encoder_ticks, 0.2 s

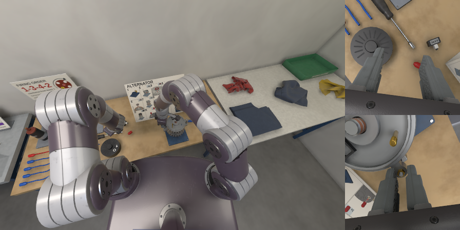R joints -36 34 34 84 1 28 -46, 391 56 156, 0 1 -100, -99 15 0, 16. L joints 13 -17 72 108 -107 25 -30, 333 345 221, 28 47 -84, 86 -51 -1, 52. Torso joints 841. Base. Head 0 58. Camera 11 2 882, 53 0 -85, 0 -100 0
1636,2439,2431,2999,2055,2365,1526,16,2199,1859,2866,3278,825,2329,1702,52,841,0,0,2048,2047,2707

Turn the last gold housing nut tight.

1637,2440,2431,2996,2059,2370,1186,16,2199,1859,2866,3278,825,2329,1702,52,841,0,0,2048,2047,2707
